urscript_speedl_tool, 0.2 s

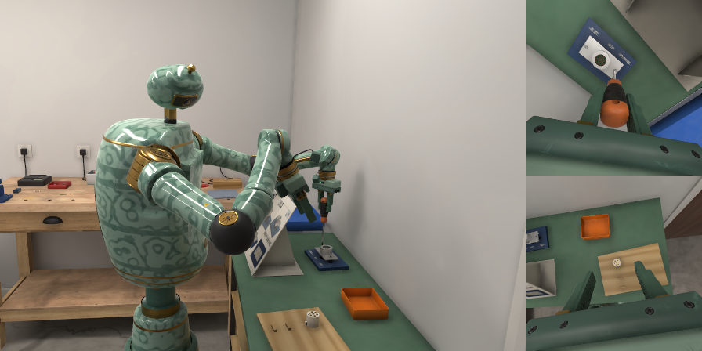R 127 334 1073, 46 88 12, 25 0 -97, 62. L 264 478 1615, 1 100 1, -64 0 77, 33. Base. Camera 686, 1 21 98, 100 -4 0

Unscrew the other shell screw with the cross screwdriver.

speedl(in_tool([0.000, 0.000, 0.000, 0.00, 0.00, 0.00]), a=5) # right
rq_move(111) # right
speedl(in_tool([-0.002, 0.003, 0.004, 0.02, 0.01, 1.96]), a=5) # left
rq_move(255) # left
set_base([0.000, 0.000, 0.00])
